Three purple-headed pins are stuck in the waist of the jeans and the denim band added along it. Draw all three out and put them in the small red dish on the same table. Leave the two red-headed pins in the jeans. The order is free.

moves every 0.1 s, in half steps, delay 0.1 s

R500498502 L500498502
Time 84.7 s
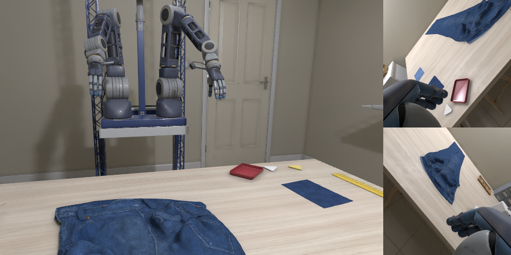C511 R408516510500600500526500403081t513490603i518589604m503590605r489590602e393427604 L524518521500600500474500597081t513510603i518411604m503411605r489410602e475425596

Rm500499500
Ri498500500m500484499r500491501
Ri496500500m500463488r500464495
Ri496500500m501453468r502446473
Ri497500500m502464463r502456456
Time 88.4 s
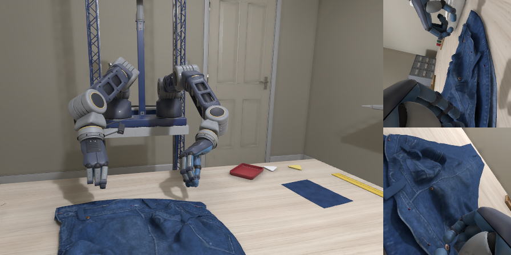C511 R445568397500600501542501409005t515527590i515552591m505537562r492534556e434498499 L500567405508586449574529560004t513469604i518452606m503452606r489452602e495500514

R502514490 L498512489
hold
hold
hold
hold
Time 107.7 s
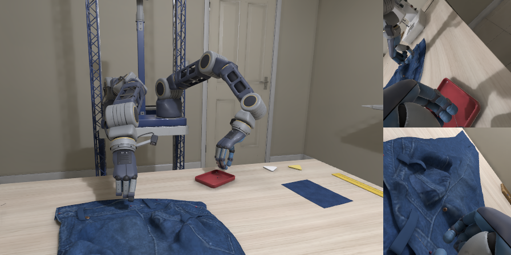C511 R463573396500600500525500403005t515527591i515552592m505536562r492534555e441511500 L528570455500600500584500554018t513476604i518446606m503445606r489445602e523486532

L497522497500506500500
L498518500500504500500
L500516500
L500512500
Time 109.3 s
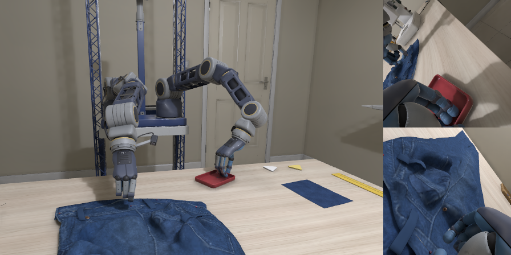C511 R463573396500600500525500403005t515527591i515552592m505536562r492534555e441511500 L528577454500600500587500550010t513472605i518449605m503449605r489450603e523493530

Lt500495500i500505500m500504500r500506500
Lt500501500i500506500m500505500r500505499
Li500505499m500505500
Li500504499m500505500
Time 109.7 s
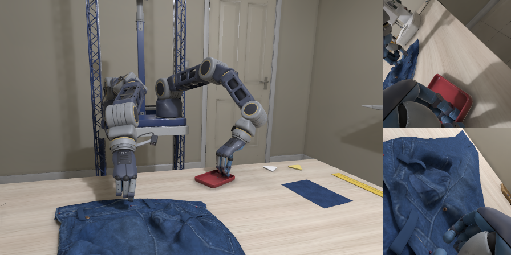C511 R463573396500600500525500403005t515527591i515552592m505536562r492534555e441511500 L528577454500600500587500550003t513470605i518455606m503455605r489457602e523493530

Lt500493499m500499500r500503500
Lt501487497i500504499m500499499
Lt501484495i499506498m500500499r500503500
Lt501487496i499507497m500501499
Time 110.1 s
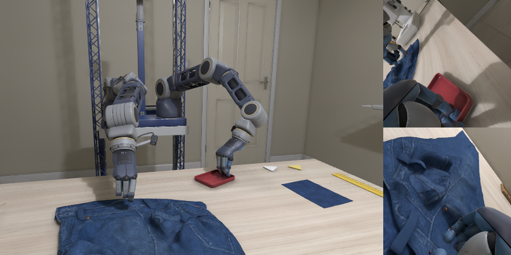C511 R463573396500600500525500403005t515527591i515552592m505536562r492534555e441511500 L528577454500600500587500550000t513468605i518456606m503456605r489459602e523493530

Li499510496m500502499r501502499
Lr501503499
Lr501502499
hold
L505498505
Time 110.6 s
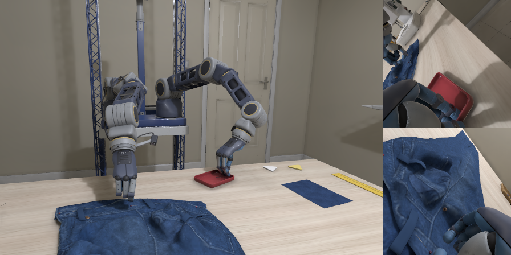C511 R463573396500600500525500403005t515527591i515552592m505536562r492534555e441511500 L528577454500600500587500550000t513468605i518456606m503457604r490460602e523493530

L512498513498496500500
L520498521498492500500
L527498526500490500500
L532498532500488500500
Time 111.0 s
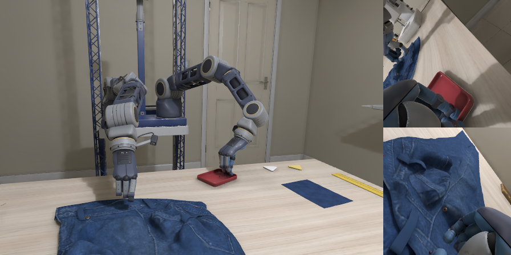C511 R463573396500600500525500403005t515527591i515552592m505536562r492534555e441511500 L531577457500600500585500553000t513468605i519456606m503457604r490460602e525491532

L539498535500484500500
L542498540500484500500
L544498540500484500500
L541498538500486500500
